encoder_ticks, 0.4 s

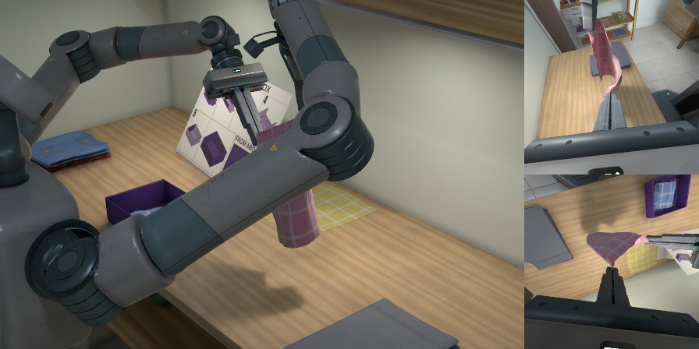R joints 124 32 -86 92 -69 94 -90, 609 -120 1179, 27 19 -94, 39 88 29, 2. L joints 113 36 -96 89 -38 67 -49, 605 34 1093, -12 -70 -70, -99 14 2, 2. Torso joints 564. Base. Camera -381 -1306 1754, 54 73 -41, 79 -61 -3
3459,2416,1074,3093,1262,3112,1019,2,3333,2457,960,3064,1617,2807,1494,2,564,0,0,2048

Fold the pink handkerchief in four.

3453,2382,1013,3010,1278,3132,1166,0,3388,2394,915,2971,1567,2899,1521,0,564,0,0,2048
